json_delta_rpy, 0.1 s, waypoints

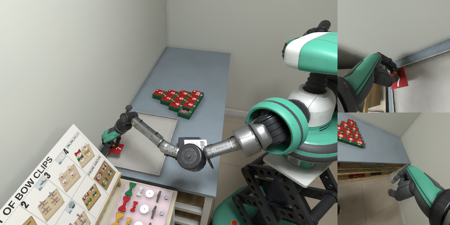R 364 -385 344, 0 0 -100, 100 -1 0, 10, tips 15 29 124, 15 65 126, 6 44 74, -10 40 66, -22 39 59. L 570 620 87, 0 -1 -100, -58 -82 1, 9, tips 15 -35 124, 24 -58 125, 7 -58 125, -10 -42 57, -22 -42 52. Base. Camera -202 826 928, 63 -44 -64, -58 -82 0

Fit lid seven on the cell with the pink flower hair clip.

{"right": {"position": {"x": 0.2, "y": 0.1, "z": -0.6}, "rotation": {"roll": 0.8, "pitch": -0.1, "yaw": 0.3}, "grip": 0.10, "thumb": {"thumb_x": 0.0, "thumb_y": -0.2, "thumb_z": 0.0}, "index": {"index_x": -0.1, "index_y": 0.1, "index_z": 0.0}, "middle": {"middle_x": -0.1, "middle_y": -0.1, "middle_z": 0.0}, "ring": {"ring_x": 0.0, "ring_y": 0.0, "ring_z": -0.6}, "little": {"little_x": 0.3, "little_y": 0.2, "little_z": -0.6}}, "left": {"position": {"x": 13.5, "y": -73.0, "z": 18.9}, "rotation": {"roll": 0.1, "pitch": 0.0, "yaw": 1.2}, "grip": 0.00, "thumb": {"thumb_x": 0.0, "thumb_y": -10.0, "thumb_z": -3.0}, "index": {"index_x": -1.0, "index_y": 4.0, "index_z": -1.0}, "middle": {"middle_x": -1.0, "middle_y": 6.0, "middle_z": -2.0}, "ring": {"ring_x": 0.0, "ring_y": -1.0, "ring_z": -1.0}, "little": {"little_x": 0.6, "little_y": 0.8, "little_z": 0.3}}, "base": {"forward": -0.4, "left": 0.5, "turn_left": 0.0}}
